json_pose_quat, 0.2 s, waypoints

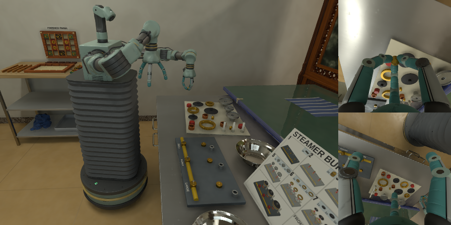R 367 -265 317, 0 0 -100, 0 100 0, 142, tips 0 -82 147, 71 41 147, -71 41 147. L 581 154 125, 0 0 -100, 58 81 0, 11, tips 0 14 146, 11 -7 145, -11 -7 145. Base. Camera 519 -1283 641, -5 89 -45, 100 7 2
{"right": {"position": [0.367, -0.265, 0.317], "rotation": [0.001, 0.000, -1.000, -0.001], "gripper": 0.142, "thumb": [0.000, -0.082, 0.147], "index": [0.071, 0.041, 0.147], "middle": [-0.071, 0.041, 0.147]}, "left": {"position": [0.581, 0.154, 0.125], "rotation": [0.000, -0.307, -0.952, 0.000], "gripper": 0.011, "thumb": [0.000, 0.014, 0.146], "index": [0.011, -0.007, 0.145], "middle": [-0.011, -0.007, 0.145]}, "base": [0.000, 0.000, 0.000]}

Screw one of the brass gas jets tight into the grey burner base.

{"right": {"position": [0.367, -0.266, 0.317]}, "left": {"gripper": 0.000, "thumb": [0.000, 0.001, 0.139], "index": [-0.003, 0.004, 0.136], "middle": [0.004, 0.003, 0.135]}}
